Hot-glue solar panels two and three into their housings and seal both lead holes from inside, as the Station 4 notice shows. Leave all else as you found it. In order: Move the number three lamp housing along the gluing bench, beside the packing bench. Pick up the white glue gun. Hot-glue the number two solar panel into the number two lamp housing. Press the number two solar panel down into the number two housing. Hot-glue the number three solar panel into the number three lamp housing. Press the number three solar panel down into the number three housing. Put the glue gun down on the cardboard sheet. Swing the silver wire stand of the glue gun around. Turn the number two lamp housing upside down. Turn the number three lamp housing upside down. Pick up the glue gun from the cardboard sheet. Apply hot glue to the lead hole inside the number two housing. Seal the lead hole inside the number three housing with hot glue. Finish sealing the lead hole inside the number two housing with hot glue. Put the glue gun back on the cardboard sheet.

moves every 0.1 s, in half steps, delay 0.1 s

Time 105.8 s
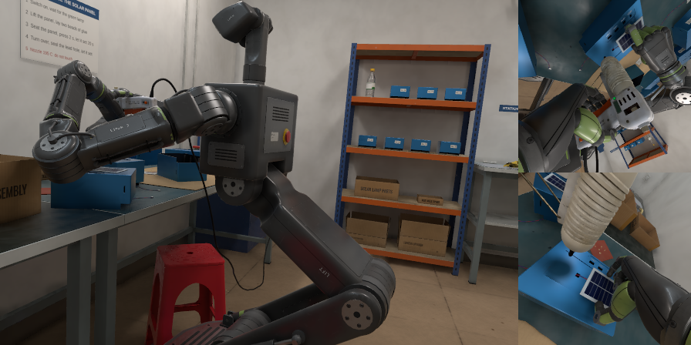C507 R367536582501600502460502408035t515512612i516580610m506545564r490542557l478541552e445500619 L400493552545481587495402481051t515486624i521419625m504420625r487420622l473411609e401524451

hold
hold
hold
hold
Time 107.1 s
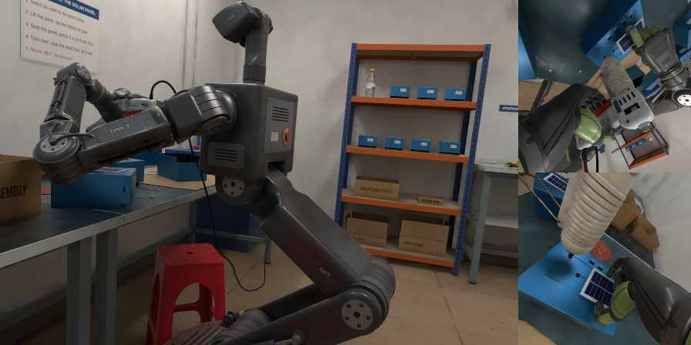C507 R367536582501600502460502408035t515512612i516580610m506545564r490542557l478541552e445500619 L399495552545482587496402481051t515486624i521419625m504420625r487420622l473411609e401525451

L481496511500500500500t503457486i500525495m501516496r500507499
L483494510i499526495r500507499
L486494508t503461486i499528494m500517496r500506500l500502501
L492494506500500500500i499529494r500506500
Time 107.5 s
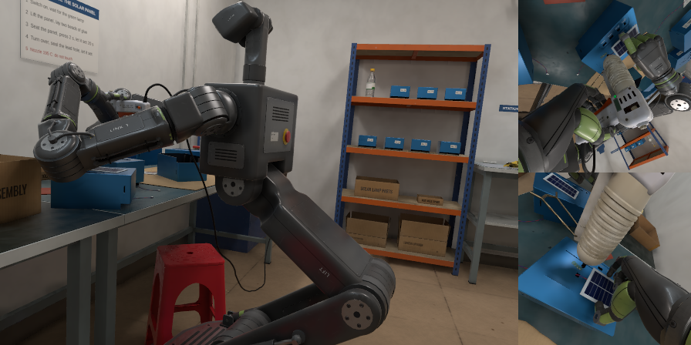C507 R367536582501600502460502408035t515512612i516580610m506545564r490542557l478541552e445500619 L394495554545482587496402482043t515479624i521419625m505422625r487424621l473412609e399524454

L495496504
L499496503r500506499l500499500
hold
L503496501
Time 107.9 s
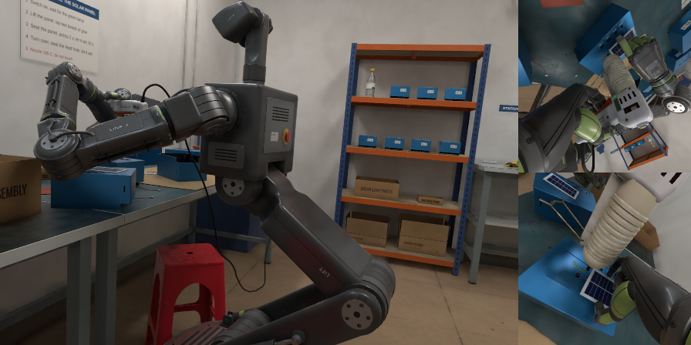C507 R367536582501600502460502408035t515512612i516580610m506545564r490542557l478541552e445500619 L393495555545482587496402482042t515479624i521421625m504424625r487427622l472413610e399524455

hold
Lt503465487i500523495m500511496
L506494499t502473492i500519497m500509498r501503500l500498499
L511490500t501481495i500514498m500507498r501502500
L518490496t501486497i500512499m500506499
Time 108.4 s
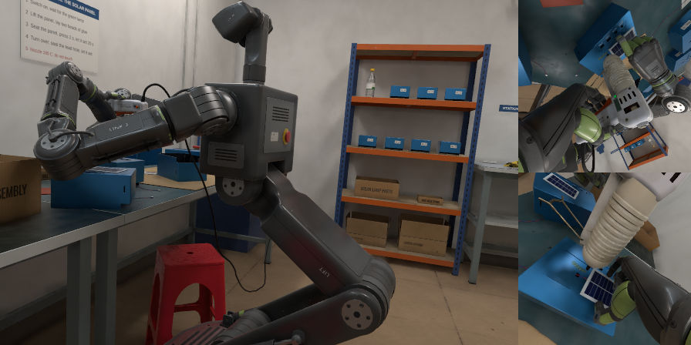C507 R367536582501600502460502408035t515512612i516580610m506545564r490542557l478541552e445500619 L393494555545482587496402482043t515480624i521420626m504423625r487427622l473413610e399524455

L523494492502500499500t500488498i500511499m500506499r500503499
L525498491t499488498i500509499m500506499r500503499l500496499
L525498493t498489498i500508499r500502499
L526496499t498489498m500506498
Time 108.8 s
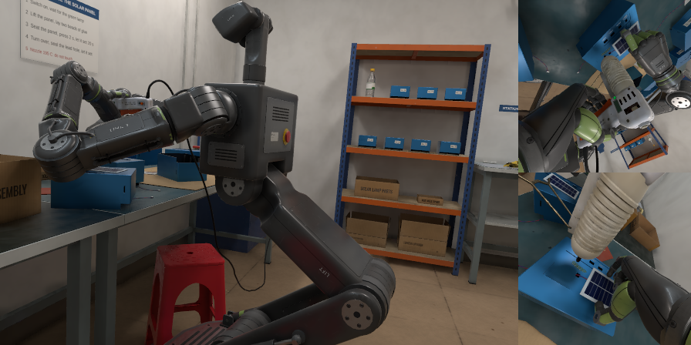C507 R367536582501600502460502408035t515512612i516580610m506545564r490542557l478541552e445500619 L397494553545481587496402482048t516484624i521420626m504422626r487424622l473413610e400524453

L527498506t498489499i500507500m500505499r501502500
L524498513t498490499r501501500
L521498521
L515498524i500507499
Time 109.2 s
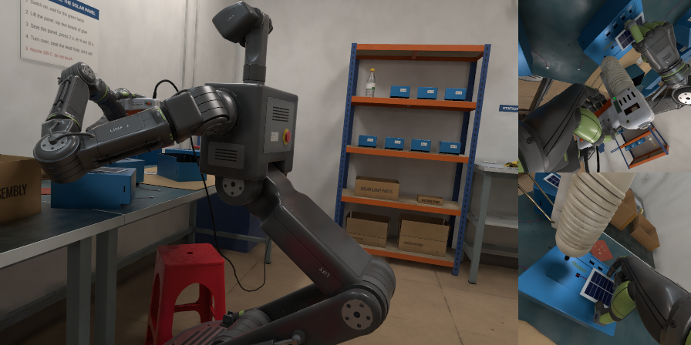C507 R367536582501600502460502408035t515512612i516580610m506545564r490542557l478541552e445500619 L402494555545481587495402482050t515486624i521420626m504421626r487422622l473410609e400525452

L511502524t498490499
L506500519i500506499r500502499
L504498514
Lt499490499
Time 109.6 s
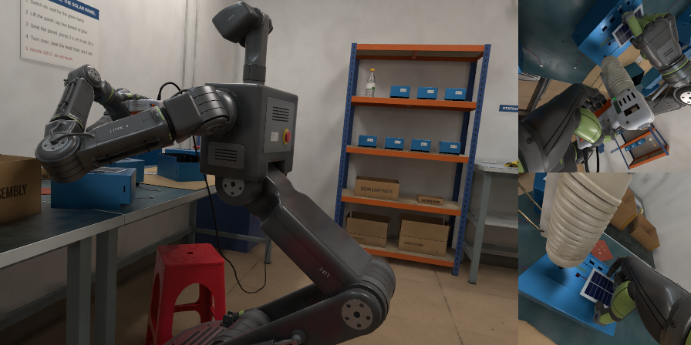C507 R367536582501600502460502408035t515512612i516580610m506545564r490542557l478541552e445500619 L403495559545482587495402482050t515486624i521420625m504421626r487422622l473410609e399525456

Lr500501500
hold
hold
L493496503t500486498i500508499r500502500
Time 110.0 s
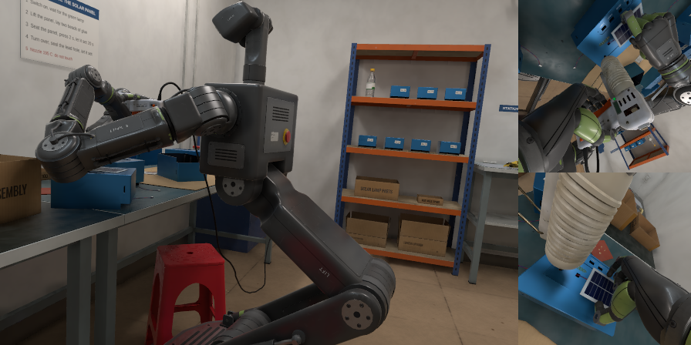C507 R367536582501600502460502408035t515512612i516580610m506545564r490542557l478541552e445500619 L403495560545481587495402482051t515486624i521420625m504421626r487421622l473410609e399525457

L484496507t501473494i499515498m501510497r500504499
Rt502506499i500496500 L481496511t503458487i499523496m501515496r501506499l500501500
L483496512t504456485i499526495m500516496r501507499
L484494509i500527494m500516496r501506499l500501500
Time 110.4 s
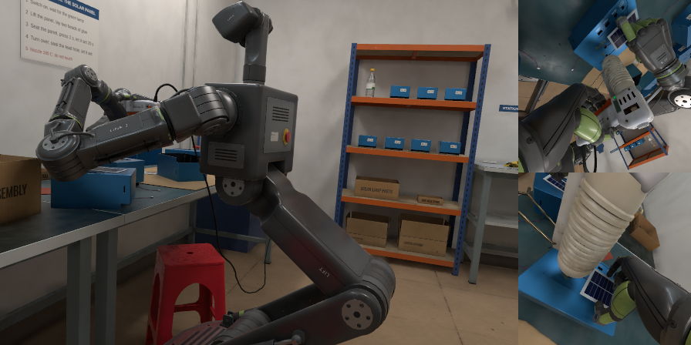C507 R367536582501600502460502408035t516512612i516580611m506545564r490542557l478541552e445500619 L400495561545481587495402481045t515480624i521420626m505422625r488424621l473411609e398525458

L486494508t504463486i500529493m500517495r500506499l500502501
Rt499505499i500495499 L490494507i500530493r500506499l500503501
L494496505l500502501
Li499529493l500499500
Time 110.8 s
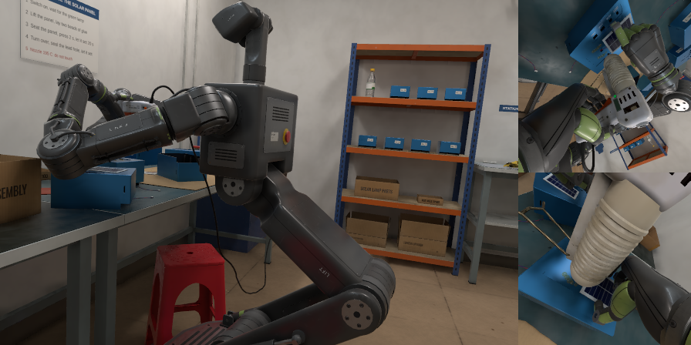C507 R367536582501600502460502408035t517513612i515581611m506545564r490542557l478541552e445500619 L396494563545481587495402481042t515479624i521420626m504423625r488427621l473414610e397524461

hold
hold
L508482488t503469490i500522496m500511497l500499500
L513468470t502478494i500517497m500509498r500503500l500499500
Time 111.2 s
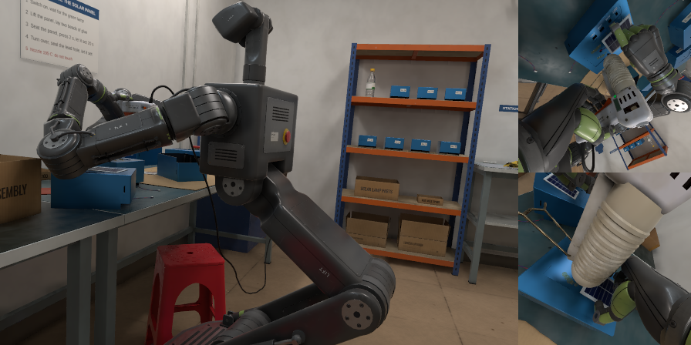C507 R367536582501600502460502408035t516513612i515581611m506545564r490542557l478541552e445500619 L396494563545481587495402482042t515479624i521420625m504424625r488427621l473412610e397524461

L509456443t501484496i500514498m500507498r500502500l500498499
L500454423t500487498i500512499m500506499r500502500
L487452407498500501500t499488498i500511499r500502500
R504494498 L475456406496500500500t499488498i500509499m500506499r500502500
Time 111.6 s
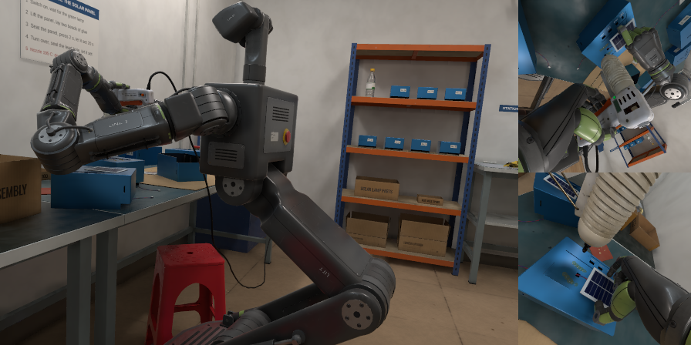C507 R367536582501600502460502408035t516513612i515581611m506545564r490542557l478541552e445500619 L397486549545482587496402482047t516484624i521420626m504422625r487424622l473413610e398520453

R509480496501500497500 L450454428487500499500t499488498
R516464493502500495500t499505499i501494498e501472502 L432454456477498497500t499488498i500508499
R527454488501502493500e504470509 L435462483475498498500t499489499i500507500
R539454485501502493500 L453474497479498498500m500506499r500502499
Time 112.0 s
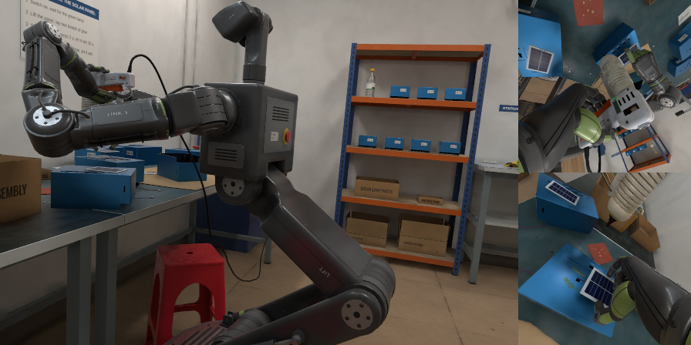C507 R369531580503600503460504409035t516512612i515580611m506545564r490542557l478541552e445497619 L385477535544492590495400494049t515485624i521421625m504422626r487423622l473414610e397510448

R549462478 L477486504t499489499
R555474475
R546500481 Lt499490498m500506498r501502499
R530524489
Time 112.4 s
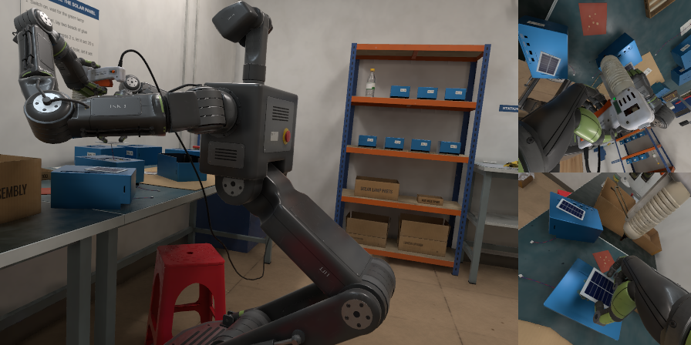C507 R379524576505600503459505409036t516512612i515580610m506545564r490542557l478541552e449495625 L381476535543498590495400501050t515486625i521420626m504421626r487422622l473414610e394504453

R514536496 L501498502r501502500
R504538500 Lt499490499r500501500
R499536503 Li500506499
R499530503
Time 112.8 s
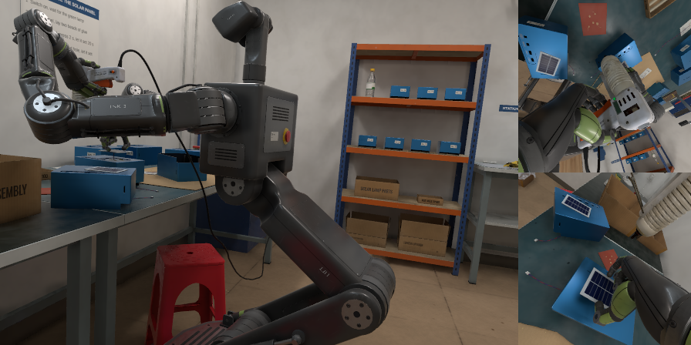C507 R381532575506600503459505409036t516512612i515580610m506545564r490542557l478541552e451499627 L380476536543498590494400501050t515486624i521420626m504421625r488421622l473414610e394504453

R499516503
R501504502
hold
hold
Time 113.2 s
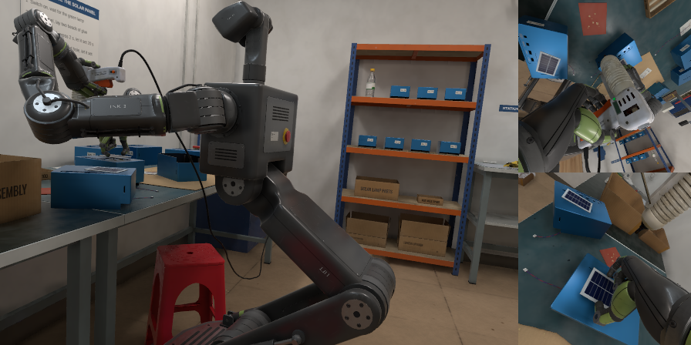C507 R381536575506600503459505409036t516512612i515580610m506545564r490542557l478541552e451502627 L380476536543498590494400501051t515486624i521420625m504421625r487421622l473413610e394504453

hold
hold
hold
R509502500t499506499r500501499
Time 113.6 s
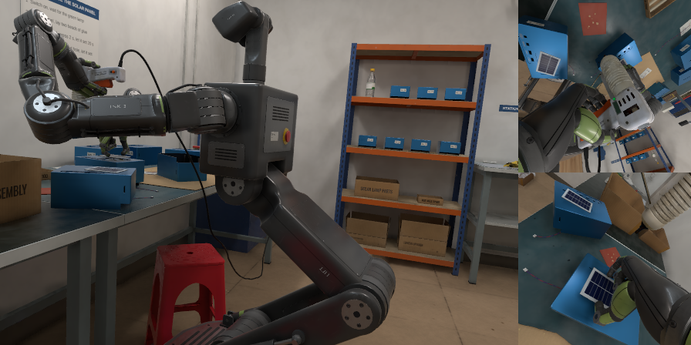C507 R381536575506600503459505409036t516512612i515580610m506545564r490542557l478541552e451502627 L380476536543498590494400501051t515486624i521420625m504421625r487421622l473413610e394504453

R514506498501500502500i501495499
R512508497
R506506499
hold
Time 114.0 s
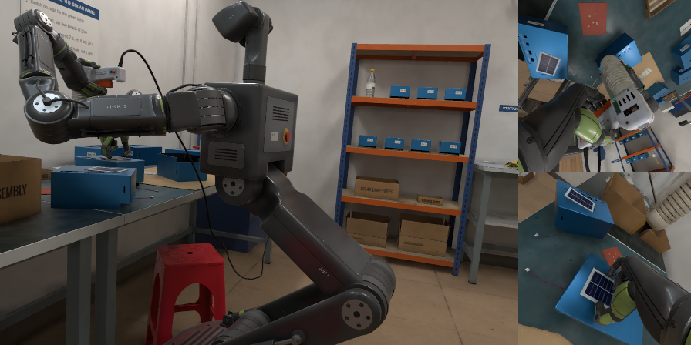C507 R382537575505600503459505409035t515512611i516580610m506545564r490543556l478541552e452503629 L380476536543498590494400501051t515486624i521420625m504421625r487421622l473413610e394504453

R503500501
hold
hold
R503498501
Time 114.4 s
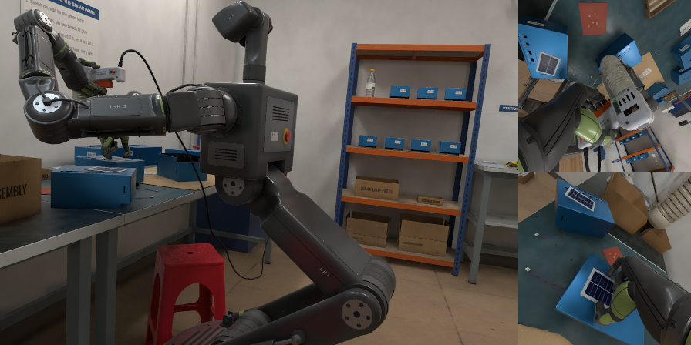C507 R382538575505600503459505409035t515512611i516580610m506545564r490543556l478541552e453503629 L380476536543498590494400501051t515486624i521420625m504421625r487421622l473413610e394504453

hold
Rt500504499i500496499
Rt500501500i500499500
Rt500499502i500501502 Lt501490499i499506500m501506499
Rt500498504i500502504
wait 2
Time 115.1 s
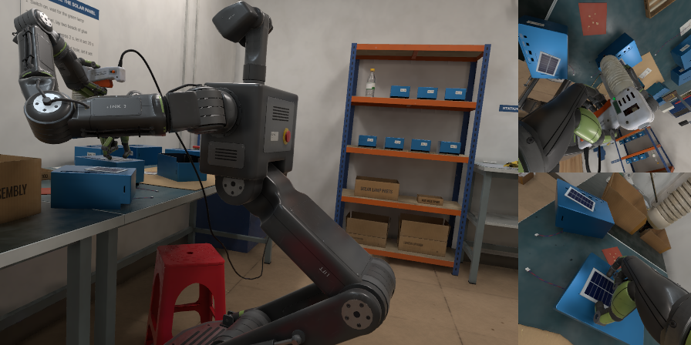C507 R382538575505600503459505409035t515512613i516580612m506545564r490543556l478541552e453503629 L380476536543498590494400501051t515486624i521420626m504421625r487421622l473413610e394504453

Rt499497501i500503501
R503502501t499496501i500504501
R503498501i500505501
R503494501t500495501
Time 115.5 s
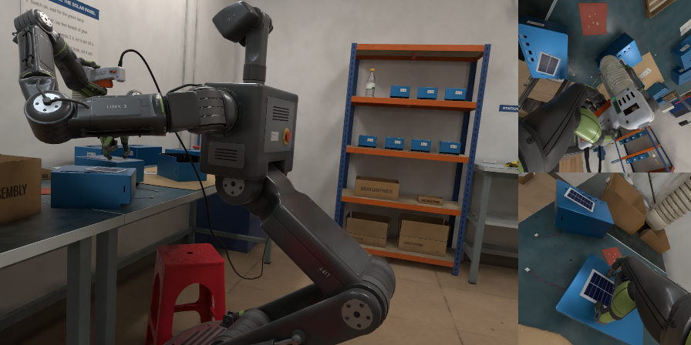C507 R382537575505600503459505409035t514512615i516580613m506545564r490543556l478541552e452503629 L380476536543498590495400501051t516486624i521420626m505421625r487421622l473412610e394504453

R504490498i500505501
R504488498t501500499
R503488501t501502499i500500501m500499504r500499504l500499502
R503492501t501502498i500498500m500500506l501497503
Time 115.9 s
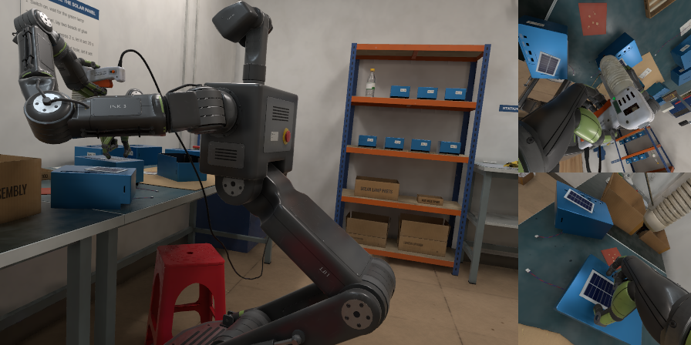C507 R382536575505600503459505409042t514508616i516585615m506545564r490543556l478541552e452502628 L380476536543498590494400501051t516486624i521420626m505421625r487421622l473412610e394504453

Ri499498500m500500506r500497505l500498505 Lt499490499i500507499m500506499
Rm500500506r500498504
Rm500499504r500498504l500500503
Rm500499503r500500502l501501503
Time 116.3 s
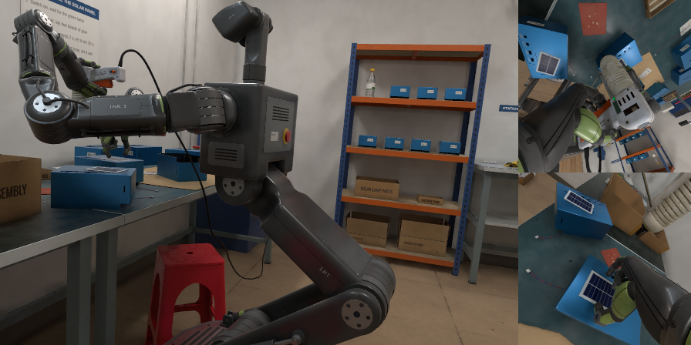C507 R382535575505600503459505409039t515510614i515583615m506544571r490540562l478539556e452502628 L380476536543498590494400501051t515486624i521420625m505421626r487421622l473412610e394504453

Rr500500502l501500502
hold
Rr500500502
Rt500504496i501494493
R501500502498500505500t501507497i501494498
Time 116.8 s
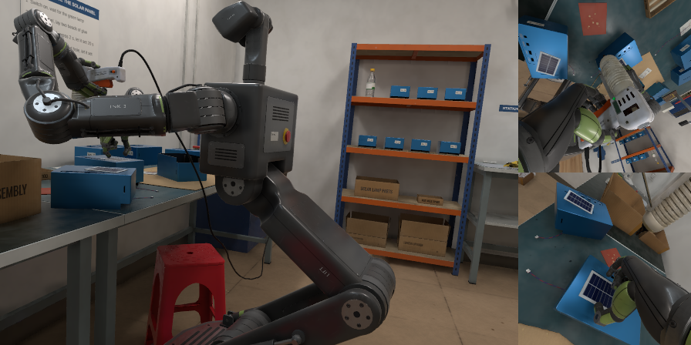C507 R382535575505600503459505409038t515510614i515583615m506543574r490540566l479539559e452502628 L380476536543498590494400501051t515486624i521420625m504421626r487421622l473412609e394504453

R499502503493500510500t501509499i501493499m500500499r500501499l500500499e512508512
R498504505t501503496i501497497m500500501r500501500l500500501
R495504504497500503500t501506496
R496504500t499500500i500500499m500501500l501500500
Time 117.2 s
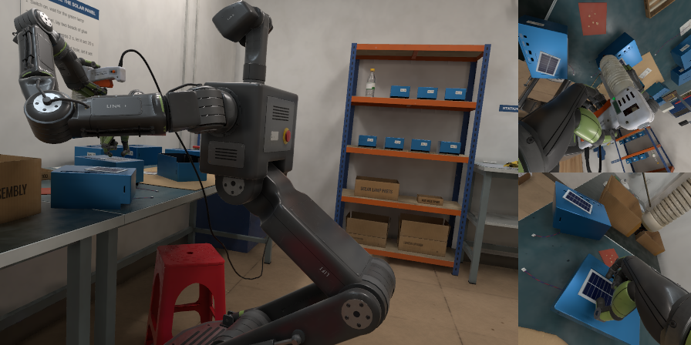C507 R381536575501600500459501409026t516518609i516575610m506543574r490540566l479539559e454503630 L380476536543498590494400501051t515486624i521420625m504421626r487421622l473412609e394504453

R498504501t501513495i502488495m500500497r500500498l500501498
R501504502t500501498i500496498m500500499r500499500l500500499
R501504502t501509495i501490495m500500498r500500498l500500499
R503504501t500496501i499504502m500500502r500500501l500500501
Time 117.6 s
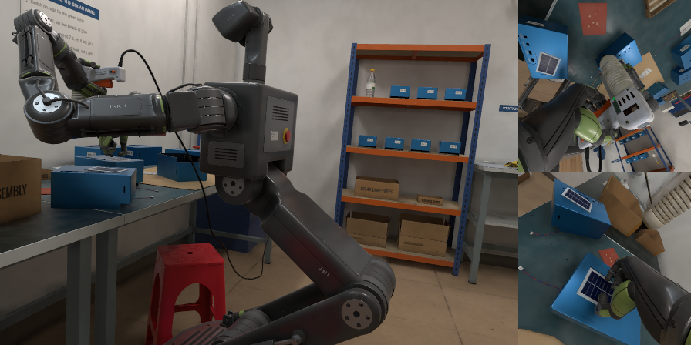C507 R380537575500600500459500409016t516525606i517568606m506543573r490540565l478539559e453504630 L380476536543498590494400501051t515486624i521420625m504421626r487421622l473412609e394504453

R503504501t500497501
R503502501
hold
hold
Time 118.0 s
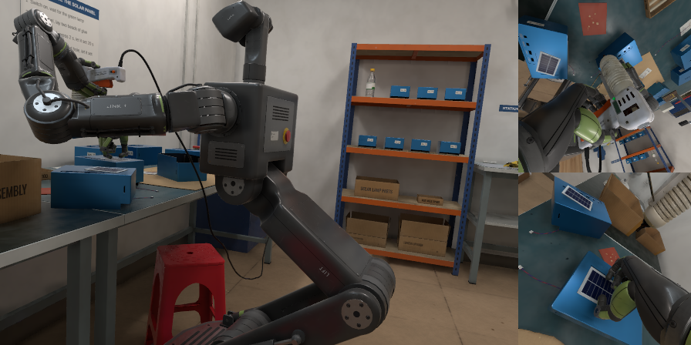C507 R380539575500600500459500409020t516522606i517571608m506543574r490540566l478539559e454505630 L380476536543498590494400501051t515486624i521420625m504421626r487421622l473412609e394504453

hold
R504500500
R503504501
R503508501
R503510501
R503512501
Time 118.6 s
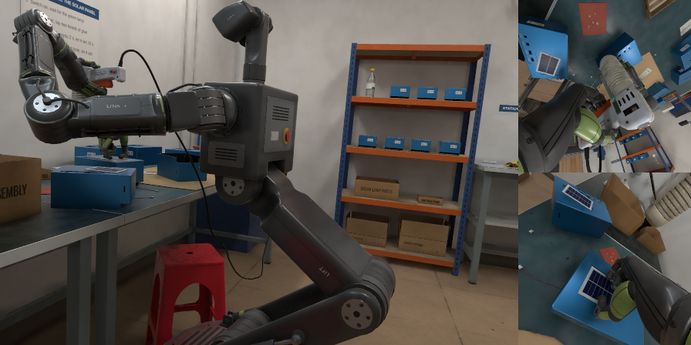C507 R380539575500600500459500409020t516522606i517571607m506543574r490540566l478539559e454505630 L380476536543498590494400501051t515486624i521420625m504421626r487421622l473412609e394504453

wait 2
Rt501500501
hold
Ri500501502 Lt498490499m499506499r501502499
hold
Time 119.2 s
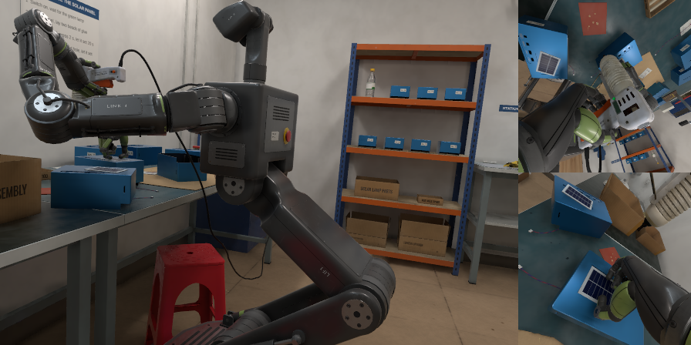C507 R380539575500600500459500409020t516522606i517571607m506543574r490540566l478539559e454505629 L380476536543498590494400501051t515486624i521420625m504421626r487421622l473412609e394504453

hold
Ri499501502
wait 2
Ri499502502
hold
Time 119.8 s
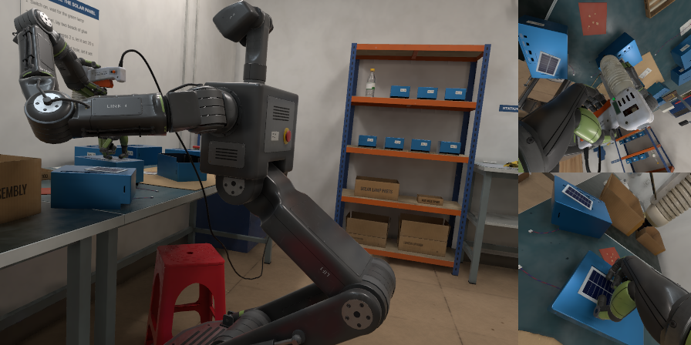C507 R380539575500600500459500409020t517522606i517571607m506543574r490540566l478539559e454505629 L380476536543498590494400501051t514486624i521420625m503421626r488421621l473412609e394504453

hold
Ri499503503
Rt500500502
hold
hold
R503510503 Lt500490499i501506500r500501500
Ri499504502
hold
Rt501499500
R503512501
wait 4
Rt500499501i499504503 Lt501490499
hold
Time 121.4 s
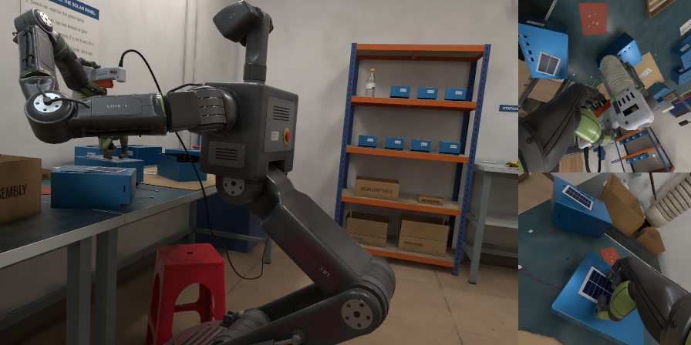C507 R380539575500600500459499409020t517523606i517571607m506543574r490540566l478539559e454505629 L380476536543498590494400501051t514486624i521420626m503420626r488420622l473412609e394504453

Ri499505503
hold
R503496501500500500500
R503494501502500499500
